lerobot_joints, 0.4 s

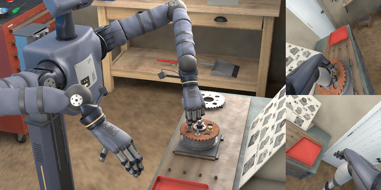R joints 5 107 4 118 -90 58 -147, 468 -396 1106, 0 0 -100, 100 0 0, 96, tips 15 -12 123, 21 106 124, 4 106 125, -13 107 122, -28 104 102. L joints 113 39 -124 110 93 -30 12, 507 74 971, 0 0 -100, -53 85 0, 3, tips 15 -34 124, 16 -60 126, 6 -43 74, -10 -40 66, -21 -39 60. Torso joints 693. Base. Camera 939 -1207 1826, -38 79 -48, 91 42 -4
{"right_j1.pos": 5.0, "right_j2.pos": 107.4, "right_j3.pos": 4.1, "right_j4.pos": 118.0, "right_j5.pos": -89.7, "right_j6.pos": 57.8, "right_j7.pos": -146.5, "right_grip.pos": 100, "right_thumb_x.pos": 14.9, "right_thumb_y.pos": -12.0, "right_thumb_z.pos": 123.1, "right_index_x.pos": 21.1, "right_index_y.pos": 105.6, "right_index_z.pos": 124.2, "right_middle_x.pos": 3.9, "right_middle_y.pos": 106.3, "right_middle_z.pos": 125.3, "right_ring_x.pos": -12.5, "right_ring_y.pos": 106.7, "right_ring_z.pos": 121.6, "right_little_x.pos": -28.2, "right_little_y.pos": 104.4, "right_little_z.pos": 102.2, "left_j1.pos": 112.7, "left_j2.pos": 38.7, "left_j3.pos": -123.9, "left_j4.pos": 110.4, "left_j5.pos": 93.0, "left_j6.pos": -29.9, "left_j7.pos": 11.6, "left_grip.pos": 3, "left_thumb_x.pos": 14.5, "left_thumb_y.pos": -33.8, "left_thumb_z.pos": 124.5, "left_index_x.pos": 15.5, "left_index_y.pos": -59.7, "left_index_z.pos": 125.7, "left_middle_x.pos": 6.3, "left_middle_y.pos": -43.5, "left_middle_z.pos": 74.1, "left_ring_x.pos": -9.7, "left_ring_y.pos": -40.4, "left_ring_z.pos": 66.1, "left_little_x.pos": -21.2, "left_little_y.pos": -39.3, "left_little_z.pos": 59.8, "t1.pos": 693.0, "forward.pos": 0.0, "left.pos": 0.0, "turn_left.pos": 0.0}

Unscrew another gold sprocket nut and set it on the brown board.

{"right_j1.pos": 5.3, "right_j2.pos": 107.2, "right_j3.pos": 4.0, "right_j4.pos": 118.0, "right_j5.pos": -89.8, "right_j6.pos": 57.8, "right_j7.pos": -146.6, "right_grip.pos": 100, "right_thumb_x.pos": 14.9, "right_thumb_y.pos": -12.0, "right_thumb_z.pos": 123.1, "right_index_x.pos": 21.1, "right_index_y.pos": 105.6, "right_index_z.pos": 124.3, "right_middle_x.pos": 3.9, "right_middle_y.pos": 106.3, "right_middle_z.pos": 125.3, "right_ring_x.pos": -12.6, "right_ring_y.pos": 106.7, "right_ring_z.pos": 121.6, "right_little_x.pos": -28.2, "right_little_y.pos": 104.3, "right_little_z.pos": 102.2, "left_j1.pos": 105.0, "left_j2.pos": 39.5, "left_j3.pos": -113.0, "left_j4.pos": 117.8, "left_j5.pos": 60.6, "left_j6.pos": -50.7, "left_j7.pos": 62.2, "left_grip.pos": 0, "left_thumb_x.pos": 16.2, "left_thumb_y.pos": -47.3, "left_thumb_z.pos": 120.2, "left_index_x.pos": 17.6, "left_index_y.pos": -44.3, "left_index_z.pos": 120.6, "left_middle_x.pos": 6.4, "left_middle_y.pos": -43.6, "left_middle_z.pos": 69.4, "left_ring_x.pos": -9.7, "left_ring_y.pos": -40.4, "left_ring_z.pos": 61.1, "left_little_x.pos": -20.8, "left_little_y.pos": -39.3, "left_little_z.pos": 56.8, "t1.pos": 693.0, "forward.pos": 0.0, "left.pos": -0.1, "turn_left.pos": 0.0}
